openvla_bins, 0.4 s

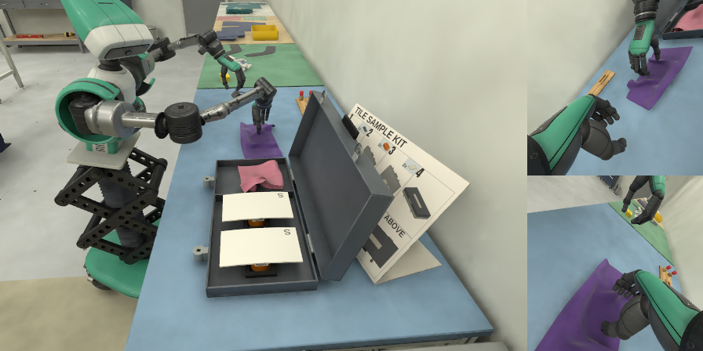R -25 -198 1253, -1 81 59, -14 -58 80, 60, tips 15 9 124, 21 84 125, 4 84 125, -13 85 122, -28 87 109. L -139 -393 1377, 0 81 58, -96 -17 23, 35, tips 15 -22 124, 21 -72 125, 4 -71 125, -12 -72 121, -28 -74 109. Base. Camera 627, 0 -81 -58

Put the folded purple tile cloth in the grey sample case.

129 152 146 128 128 128 159 128 128 128 128 128 128 128 128 128 128 128 128 128 128 128 128 128 128 128 128 128 93 128 128 128 128 128 128 128 128 128 128 128 128 128 128 128 128 128 128
